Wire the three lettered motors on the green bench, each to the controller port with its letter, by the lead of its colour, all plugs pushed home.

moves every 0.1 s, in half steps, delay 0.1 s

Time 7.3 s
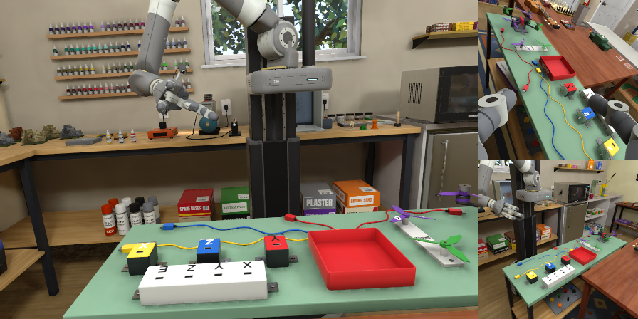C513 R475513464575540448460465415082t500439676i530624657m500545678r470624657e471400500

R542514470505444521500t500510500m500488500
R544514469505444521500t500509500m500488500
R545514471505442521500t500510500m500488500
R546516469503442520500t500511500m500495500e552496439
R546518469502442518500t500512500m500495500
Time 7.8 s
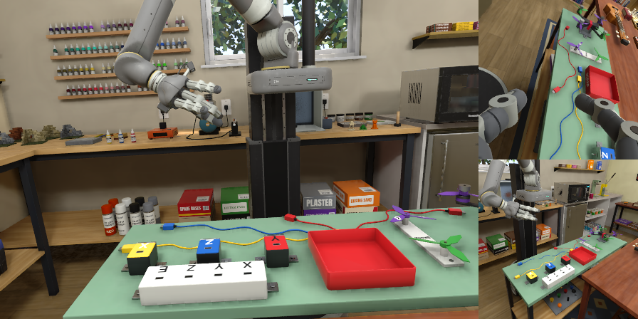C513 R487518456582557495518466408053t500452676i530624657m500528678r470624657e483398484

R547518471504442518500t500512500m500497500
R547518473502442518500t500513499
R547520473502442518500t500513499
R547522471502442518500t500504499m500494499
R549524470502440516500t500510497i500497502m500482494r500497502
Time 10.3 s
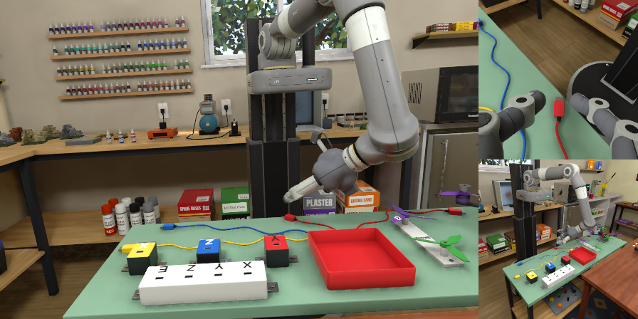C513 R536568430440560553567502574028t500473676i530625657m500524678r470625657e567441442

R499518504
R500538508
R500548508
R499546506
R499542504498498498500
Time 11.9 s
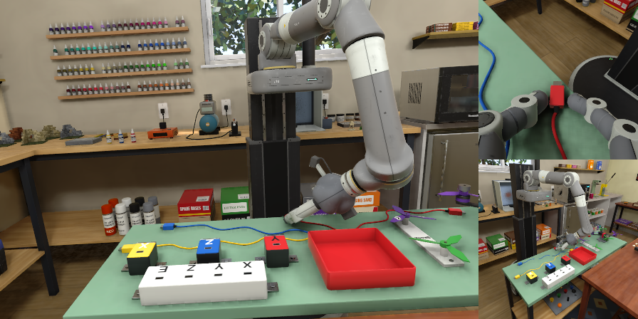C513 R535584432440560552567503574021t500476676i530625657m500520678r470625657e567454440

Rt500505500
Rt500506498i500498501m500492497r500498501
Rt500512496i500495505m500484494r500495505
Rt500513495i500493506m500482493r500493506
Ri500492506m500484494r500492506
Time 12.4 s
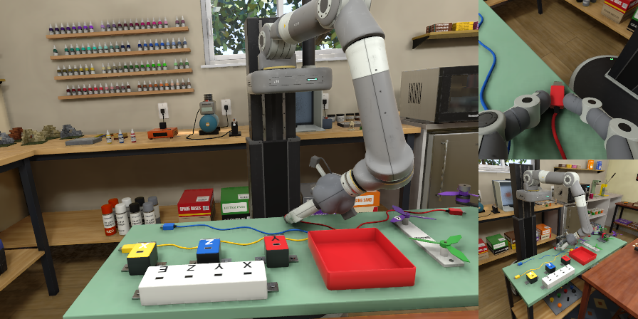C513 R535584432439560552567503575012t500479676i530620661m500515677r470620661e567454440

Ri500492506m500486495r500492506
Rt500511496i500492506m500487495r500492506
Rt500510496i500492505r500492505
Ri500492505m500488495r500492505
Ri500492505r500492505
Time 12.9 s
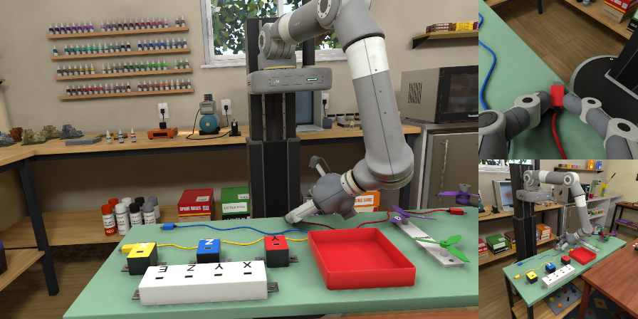C513 R535584432439560552567503575013t500479675i530607670m500515677r470607670e567454440

R490488502t500517493i500492505m500477489r500492505
R472470504t500526488i500492504m500465480r500492504
R437464504497512495500t500522491i500494503m500469484r500494503
R402470504493528489500t500516494i500494503m500477490r500494503
R383476500488540482500t500515494i500494503r500494503
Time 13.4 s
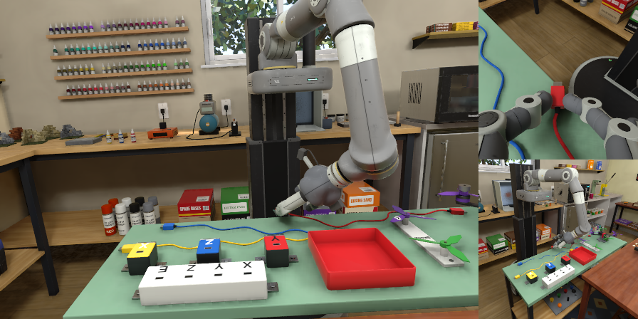C513 R520577433451566557576501565011t500481675i530598675m500516677r470598675e556445439

R383480498480544476500t500513495m500480491e359438502
R392480494473544473500i500497501e354434517
R399478488467542473500t500515494m500477489r500499500e354432533
R407476480461540474500t500518493m500473487e365430547
R416474474455538475500t500521491i500501500m500469484e372430560
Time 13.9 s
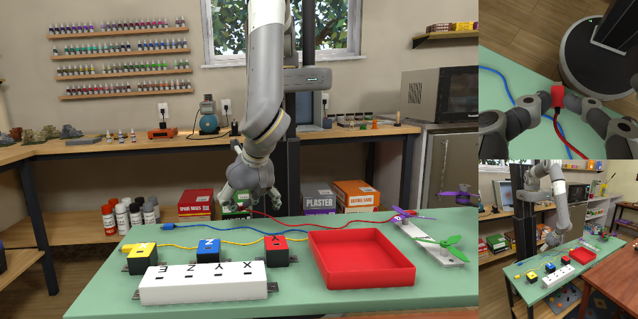C513 R494572430488587548594494533012t500481675i530593677m500516677r470593677e517427445

R428470465450534479500t500523489m500465481
R438466455445530484500t500524488m500463479r500501500
R452462441442526489500
R469462427439522495500
R485464415440520499500t500524489
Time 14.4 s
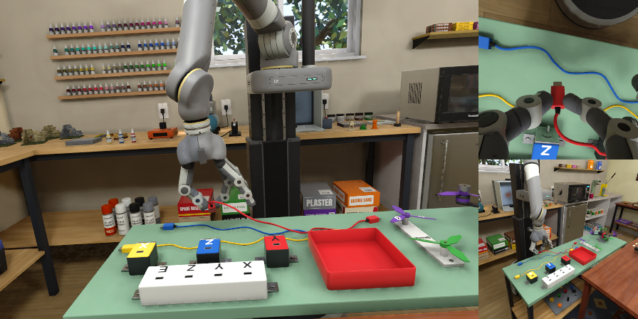C513 R479563415507600499599493509011t500481675i530595677m500516677r470595676e491411465

R499466404445516502500
R511472397449512503500
R524478390452510505500
R532488390458508504500
R539498391464506502500
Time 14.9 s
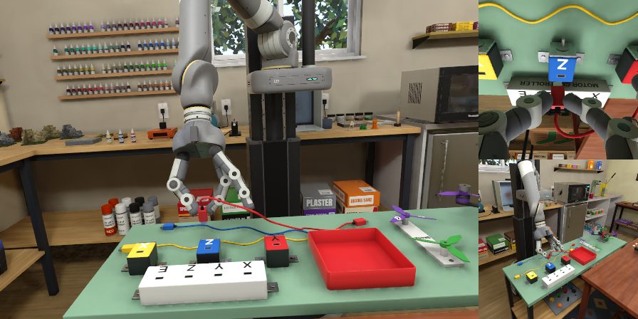C513 R481556386501589454600498499011t500481675i530595677m500516677r470595676e485411470

R539512403470504503500
R535522420478502501500
R528530444487500499500
R521534466494498499500
R514526482
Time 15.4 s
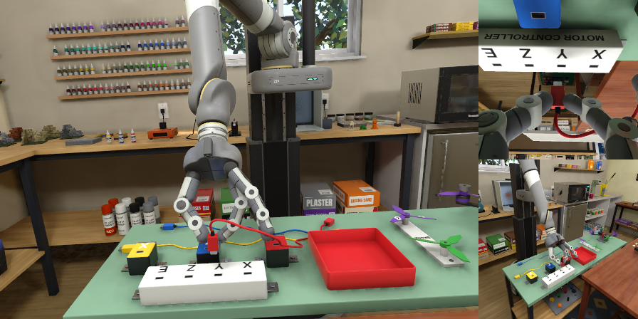C513 R488563367499580440600499497011t500481675i530595677m500516677r470595677e487423461

Rt500522490m500467482r500499500
R504502499t500517493i500498500m500474488r500498501
Rt500511496i500497501m500482493r500496501
Rm500483493r500498501
Ri500501500r500500499
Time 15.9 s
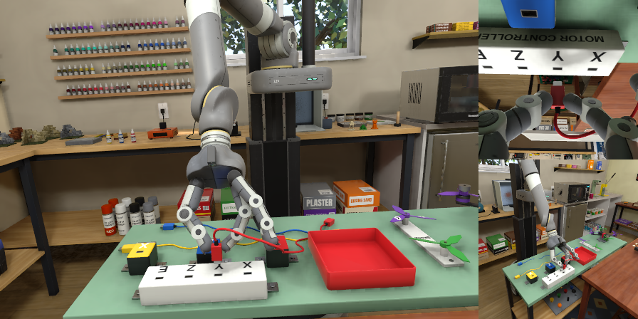C513 R488563366499580440600499497012t500481675i530592677m500516678r470592677e487424461

Rr500502499
hold
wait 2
R498512502497500497500e474520512
R497524505497500495500e461534517
R495524503497500497500t500513495i500501499m500480491r500501500e474528510
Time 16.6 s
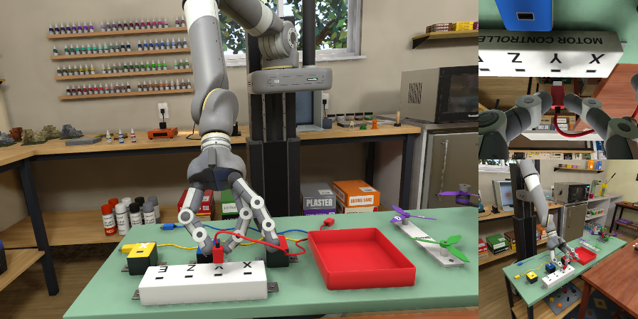C513 R488566367501579439600497497012t500481675i530594677m500516678r470594676e482428462

R498516500t500511496m500482493
R502510500
R500508502
R498508500
R500506500
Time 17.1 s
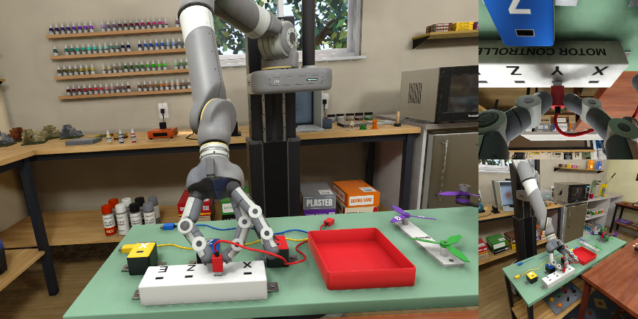C513 R488569367501579438600496497012t500481675i530595676m500516678r470595676e481431462

R500504500
Rt500514494m500478490
Rt500517493m500474488
Rt500519492m500471486
Rt500523490m500466482
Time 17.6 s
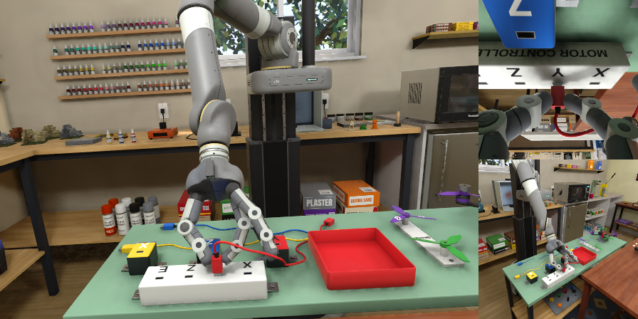C513 R488569367501579438600496497011t500481675i530595676m500516678r470595676e481432462

Rt500525488m500462479
R502504500
R502506500
R500508500
R500510500
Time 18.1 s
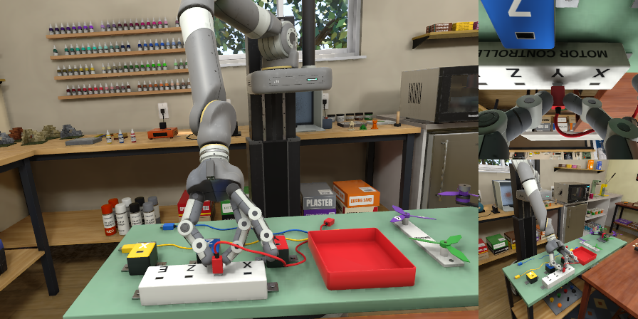C513 R488570367501579438600496497011t500482675i530595676m500516677r470595676e481432462

R502512500
R502514500
R502516500
R502518500
R502518498
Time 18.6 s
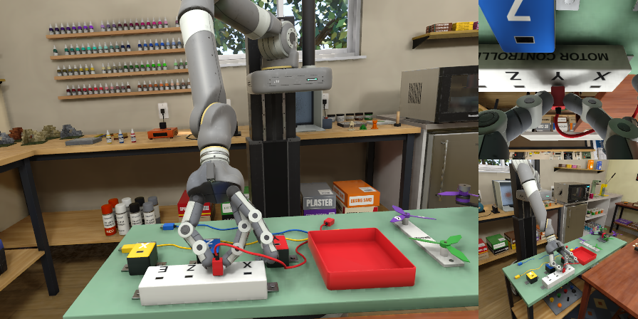C513 R488571367501578438600496497011t500482675i530595676m500516677r470595676e481434462

hold
hold
R502506500
R502498502t500523489m500463480
R502496502
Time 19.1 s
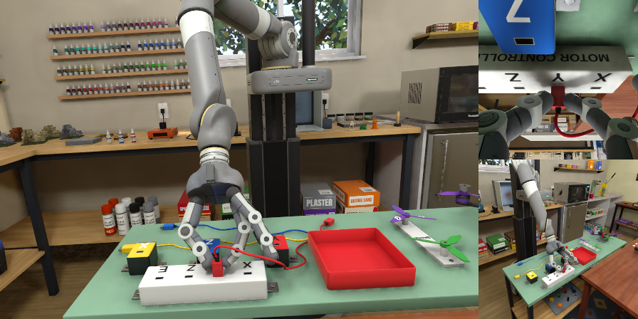C513 R488571367501579438600496497011t500482675i530595676m500516678r470595676e481433462

R500494502t500521491i500499500m500467483r500499500
Rt500519492i500499501m500470485
Rm500469484
Rt500522490m500466482
Rt500523489m500464481
Ri500501499m500465481r500501500
R500496500t500516493i500508496m500474487r500509496
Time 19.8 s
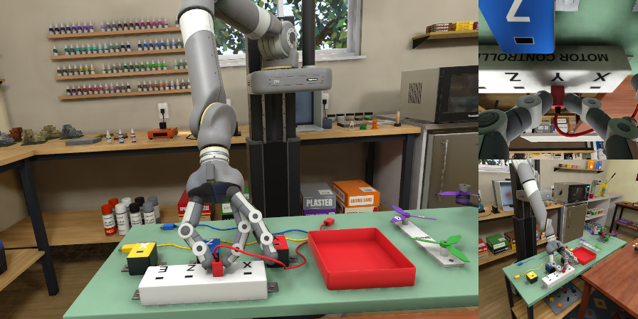C513 R488571367501579438600496497011t500481675i530594677m500516678r470594676e481433462

Rt500502498i500520488m500494496r500520489
R500498502t500493500i500523486m500507500r500523486
Rt500491501i500520487m500510501r500523484
Rt500491501i500513491m500510501
Rt500495501i500509493m500506501
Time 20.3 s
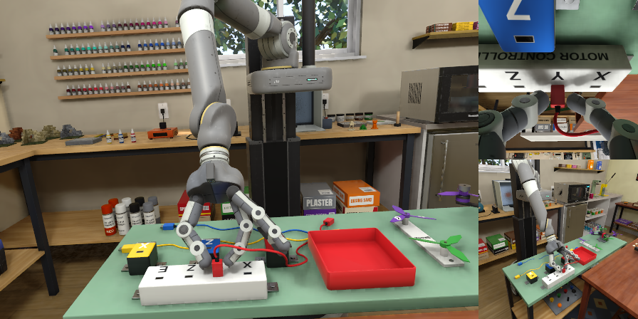C513 R488571367501579438600496497026t500474676i530620661m500524678r470622660e481433462

Rt500498500m500501500
R500496502
R502472508t500501500
R502446516
R509418529500498502500
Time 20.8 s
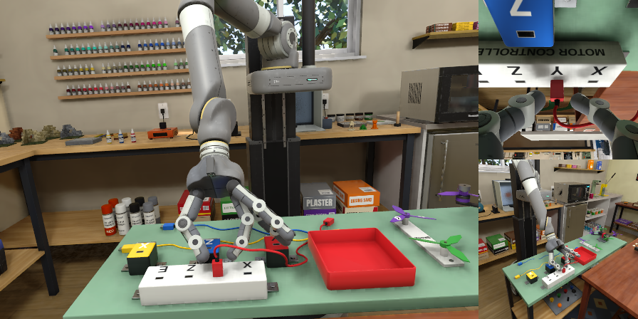C513 R488562369501579438600496497029t500473676i530624657m500525678r470624657e481427464

R520404541498494509500
R536420551492484527500e555402516
R550448558487476542500e574426493
R558474558479470544500
R560490556472466539500e514502489
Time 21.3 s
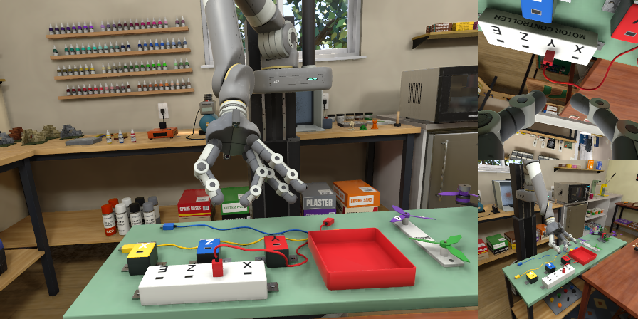C513 R500546384493569428595527516029t500473676i530625657m500525678r470624657e494405467

R561504560470458529500e467536499
R563512561471450517500
R563516553477446505500
R558518546484444500500e458542505
R551522542491444496500e497526486
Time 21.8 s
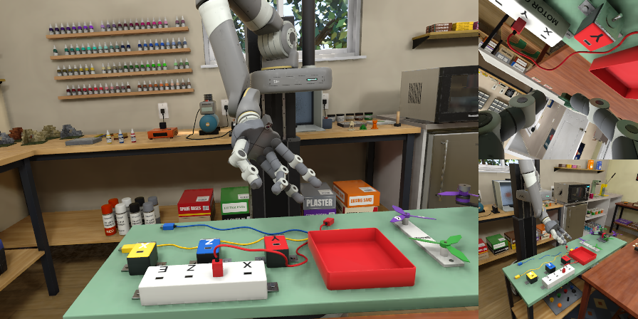C513 R516548397519553417578543546029t500473676i530625657m500525678r470624657e484415468

R548524538497440497500e531514466
R547524534502436502500e555508455
R544524533507432505500e560504456
R544524531512430508500e557508460
R541524528515430511500e559508462
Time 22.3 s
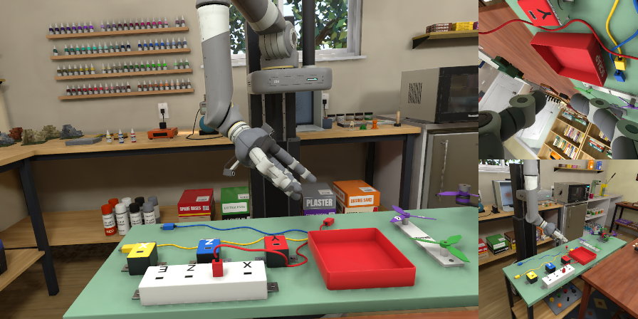C513 R530554407562556445537541583029t500473676i530625657m500525678r470624657e497418458

R541526526516432515500e571512459
R540526524518432516500
R540526524519432520500
R540528522517434523500
R544528521518436525500
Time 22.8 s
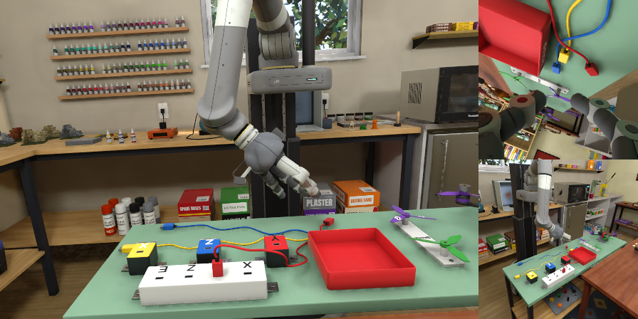C513 R542562416568573504468525591029t500473676i530625657m500525678r470624657e518421447

R544530521518438527500
R542534521516442525500
R537534520513450522500
R532534515510462518500
R523534511509478510500
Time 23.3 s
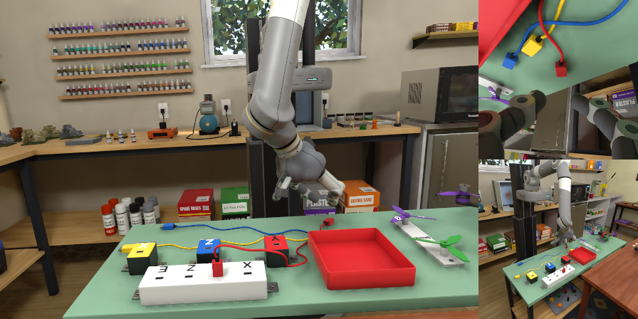C513 R551570421544581539429505570029t500473676i530625657m500525678r470624657e544430441

R514530509505490505500
R505516505
R502504502500498500500
hold
hold
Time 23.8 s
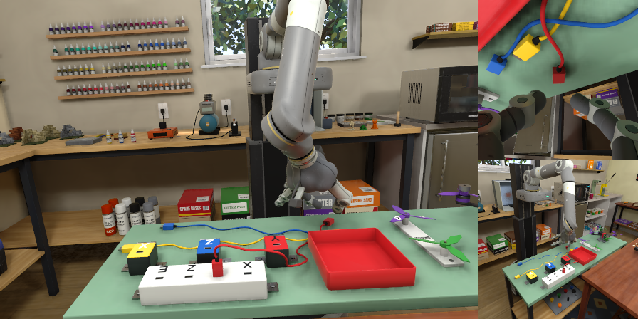C513 R553574423541581543425502567029t500473676i530625657m500525678r470624657e547434440

R498518500502502498500
R498534500503502495500
R498536500503500497500
R500530500
R500522500
